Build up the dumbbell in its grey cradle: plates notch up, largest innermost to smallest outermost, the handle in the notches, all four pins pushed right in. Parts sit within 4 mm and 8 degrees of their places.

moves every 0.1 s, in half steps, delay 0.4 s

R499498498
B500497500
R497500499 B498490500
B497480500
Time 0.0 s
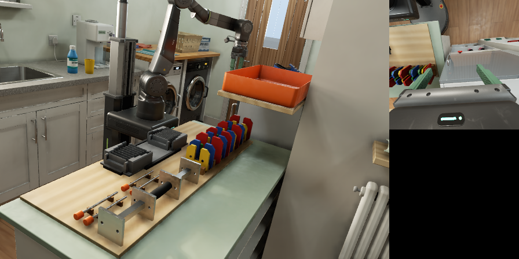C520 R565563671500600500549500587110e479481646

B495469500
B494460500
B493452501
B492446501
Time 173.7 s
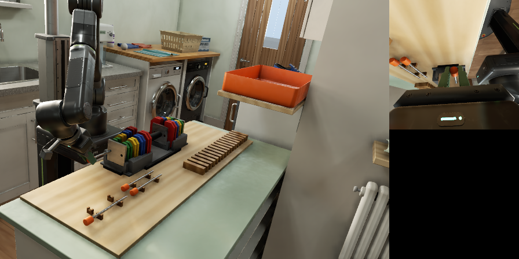C520 R431623482528581551413500549019e417498504

R517498534
R512498525
R509498518499500498510
R504498511
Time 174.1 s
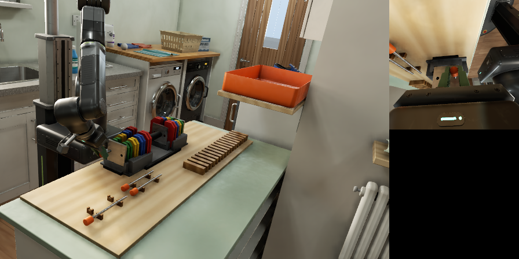C520 R438623493528581551413500549019e420495511

hold
hold
hold
hold
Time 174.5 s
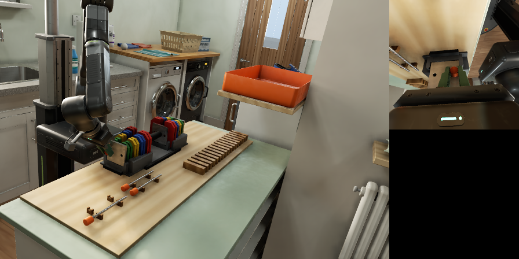C520 R440623497529581550413501549029e421493513

R497488493
R493476481
R493474460
R497480441500500500497
R504492421
R510504408500500500497
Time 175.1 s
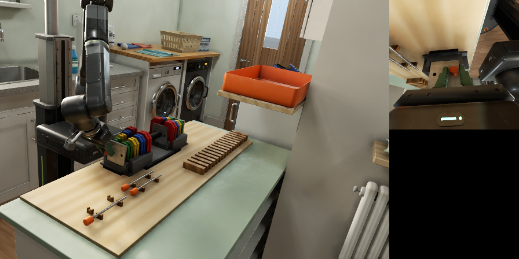C520 R439621495529581551413500549029e420493514

R514510403
R514512403
R514510403
R514510403
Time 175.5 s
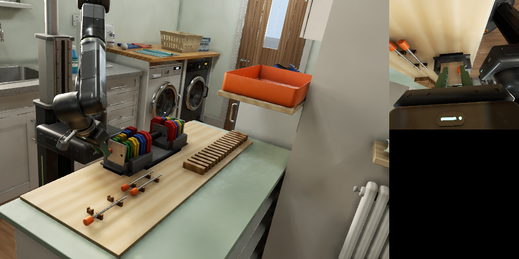C520 R439618480529581551413500549026e420497506

R512510403
R513510405
R515510404
R513510405
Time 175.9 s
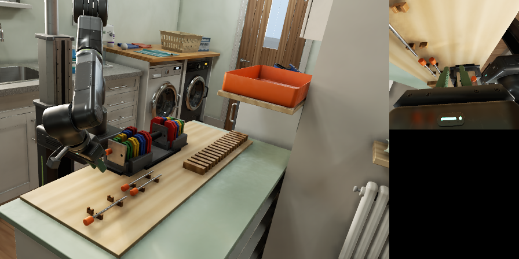C520 R442620458529581551413500549026e422508493

R511510410
R510512419
R508512441
R505510464
